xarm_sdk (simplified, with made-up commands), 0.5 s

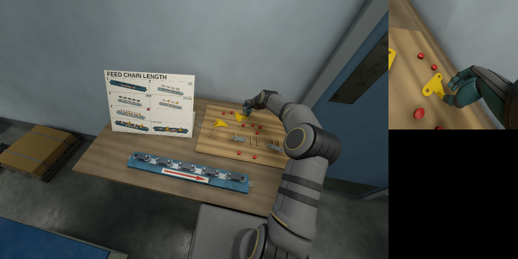R 672 40 909, 0 1 -100, 96 26 0, 18, tips 13 24 104, 20 55 105, 5 54 105. Base. Head 13 50. Camera 15 176 1504, 62 14 -77, 23 -97 0
arm.set_servo_cartesian([671.7, 40.1, 909.4, 179.8, -0.4, 105.3])
arm.set_gripper_position(190)
arm.move_thumb(12.8, 23.8, 104.1)
arm.move_index(19.6, 54.6, 105.2)
arm.move_middle(5.3, 54.2, 105.2)
base.move(0.0, 0.0, 0.0)
head.move(13.1, 50.3)

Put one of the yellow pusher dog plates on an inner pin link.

arm.set_servo_cartesian([668.7, 40.4, 891.3, 179.8, -0.4, 105.3])
arm.set_gripper_position(188)
arm.move_thumb(13.0, 23.7, 104.1)
arm.move_index(19.6, 54.8, 105.3)
arm.move_middle(5.3, 54.5, 105.2)
base.move(0.1, 0.0, 0.0)
